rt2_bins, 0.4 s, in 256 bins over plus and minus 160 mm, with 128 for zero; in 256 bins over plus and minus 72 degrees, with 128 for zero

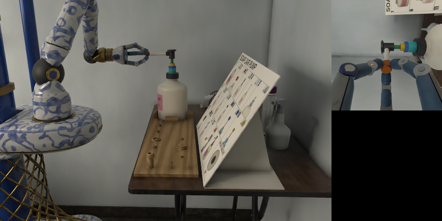R 390 299 309, 100 -3 2, 3 49 -87, 15, tips 0 -16 146, 13 8 146, -14 7 146. Base. Camera 545 -1135 476, -5 96 -29, 100 4 -1

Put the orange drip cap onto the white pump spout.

0 135 128 128 128 128 128 254 128 128 128 128 128 128 128 128 128 128 128 128
